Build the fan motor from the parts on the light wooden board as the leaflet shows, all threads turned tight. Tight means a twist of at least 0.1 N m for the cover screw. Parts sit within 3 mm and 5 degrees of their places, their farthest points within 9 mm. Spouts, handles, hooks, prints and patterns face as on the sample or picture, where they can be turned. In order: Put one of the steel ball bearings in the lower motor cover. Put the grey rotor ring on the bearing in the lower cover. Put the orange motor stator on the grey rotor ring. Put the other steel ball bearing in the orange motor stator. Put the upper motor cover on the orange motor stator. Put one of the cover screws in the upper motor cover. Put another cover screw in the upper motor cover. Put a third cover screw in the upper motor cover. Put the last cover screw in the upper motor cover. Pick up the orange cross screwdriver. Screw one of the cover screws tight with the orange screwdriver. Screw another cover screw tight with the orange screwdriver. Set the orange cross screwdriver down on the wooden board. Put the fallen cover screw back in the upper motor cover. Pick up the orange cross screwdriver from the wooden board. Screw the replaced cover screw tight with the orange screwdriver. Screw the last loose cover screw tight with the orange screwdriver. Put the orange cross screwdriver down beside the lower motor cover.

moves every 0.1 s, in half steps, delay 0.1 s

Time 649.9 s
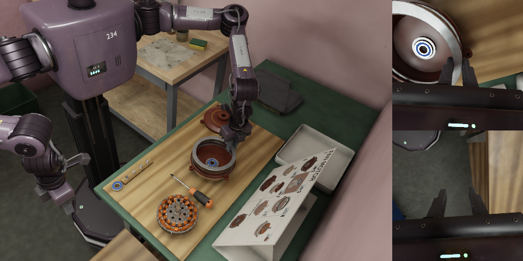C546 R418692350500600500571500429039e346606350 L547713429500600500591500542015e536614496

L496512504
L496508502
L498506500
L498504500
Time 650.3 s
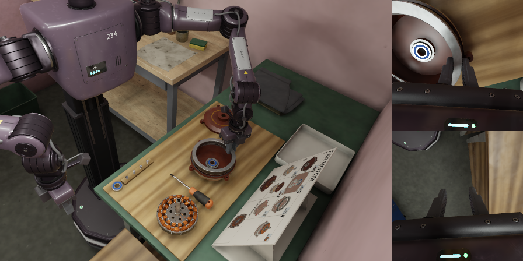C546 R418692350500600500571500429039e346606350 L547717429499600499591502542015e536615497

L496500502
hold
hold
L496498500500500500511
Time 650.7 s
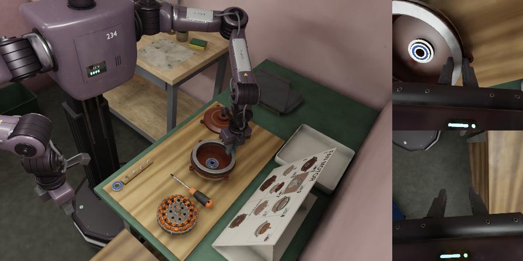C546 R418692350500600500571500429039e346606350 L547718429499600499591502542015e536616496

hold
L496498502
hold
hold
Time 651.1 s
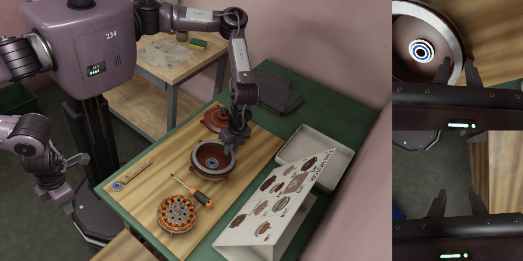C546 R418692350500600500571500429039e346606350 L546718429499600499591501542026e536616496

hold
L498494502
L498482502
L498474502502500498500
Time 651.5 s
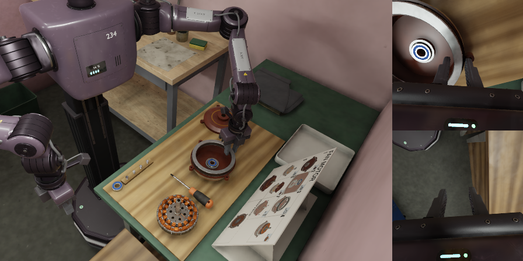C546 R418692350500600500571500429039e346606350 L546717429499600499591502542026e536616496

L498476504
L500482502
hold
hold
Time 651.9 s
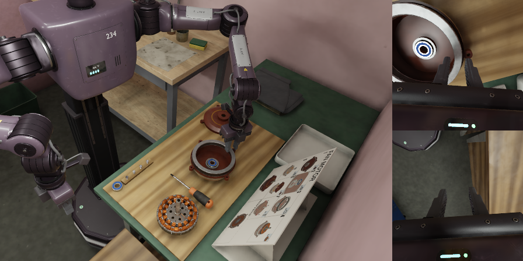C546 R418692350500600500571500429039e346606350 L547713429500600500591500542026e536614497

hold
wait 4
L484500502500500498540
L466500500500500498540
L448498500500500500540
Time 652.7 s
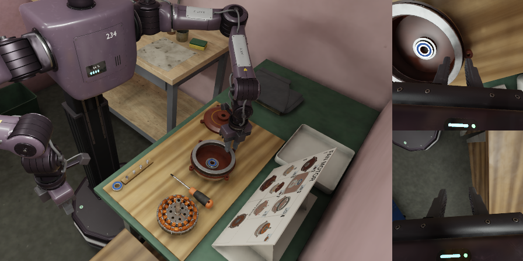C546 R418692350500600500571500429039e346606350 L545713429500600500591500542026e536614497

L436496499500500500540e499498492
L434498500500500500540e501494492
L441498499500500500540
L458498501500500500540
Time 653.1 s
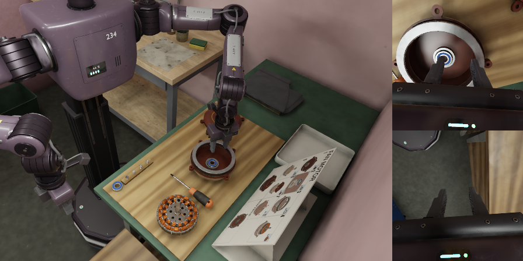C546 R418692350500600500571500429039e346607350 L531713429500600500591500542060e536614496

L472500501500500500540
L484500502500500502537
hold
hold
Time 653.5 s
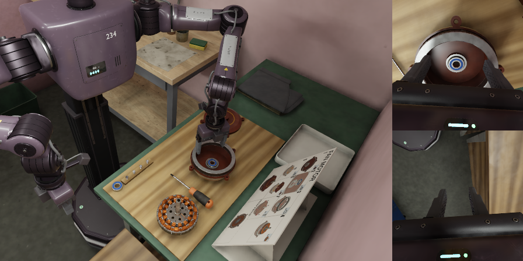C546 R418692350500600500571500429039e346607350 L525713428500600500591500542108e536614495

L500498502
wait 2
L500502502
L500508502
L498512502
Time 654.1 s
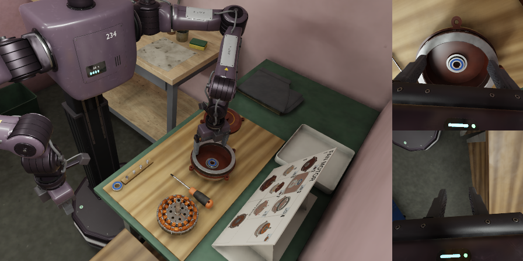C546 R418692350500600500571500429039e346607350 L526713428500600500591500542110e536614495

L498512502
L498512502
L500514502
L500518502
